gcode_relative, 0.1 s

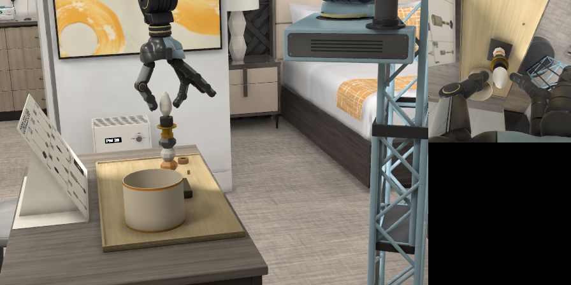R 515 175 278, -1 -1 -100, -74 -68 1, 43, tips 0 -35 176, 30 125 157, 0 32 178, -30 125 157. Camera -218 1822 683, 33 -90 -28, -94 -33 -3

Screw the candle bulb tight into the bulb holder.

G91 G1 X0.2 Y-0.4 Z0.0 A-0.1 B0.0 C9.8 S43.1
